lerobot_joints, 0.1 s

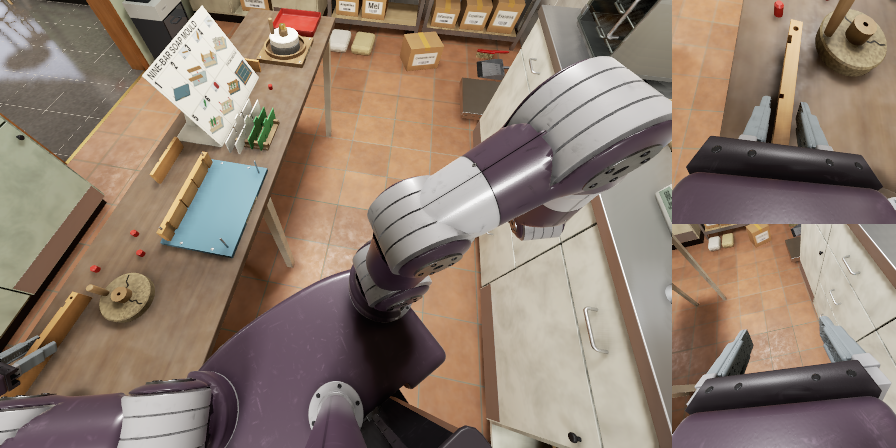R joints 106 1 36 120 109 43 23, 98 -583 233, 49 -64 -59, -77 -64 6, 94. L joints 60 76 24 24 -137 -79 -127, 438 541 35, 46 -55 -70, -77 -64 0, 38. Torso joints 714. Base. Camera -6 -35 771, 39 -26 -88, -56 -83 0
{"right_j1.pos": 105.7, "right_j2.pos": 1.0, "right_j3.pos": 35.9, "right_j4.pos": 120.4, "right_j5.pos": 108.7, "right_j6.pos": 42.6, "right_j7.pos": 22.9, "right_grip.pos": 100, "left_j1.pos": 59.9, "left_j2.pos": 75.9, "left_j3.pos": 24.1, "left_j4.pos": 23.8, "left_j5.pos": -136.7, "left_j6.pos": -79.1, "left_j7.pos": -127.4, "left_grip.pos": 40, "t1.pos": 714.0, "forward.pos": 0.0, "left.pos": 0.0, "turn_left.pos": 0.0}

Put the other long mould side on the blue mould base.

{"right_j1.pos": 105.7, "right_j2.pos": 1.0, "right_j3.pos": 35.9, "right_j4.pos": 120.4, "right_j5.pos": 108.7, "right_j6.pos": 42.6, "right_j7.pos": 22.9, "right_grip.pos": 100, "left_j1.pos": 59.9, "left_j2.pos": 76.5, "left_j3.pos": 24.0, "left_j4.pos": 23.7, "left_j5.pos": -136.7, "left_j6.pos": -78.8, "left_j7.pos": -127.6, "left_grip.pos": 40, "t1.pos": 714.1, "forward.pos": 0.0, "left.pos": 0.0, "turn_left.pos": 0.0}
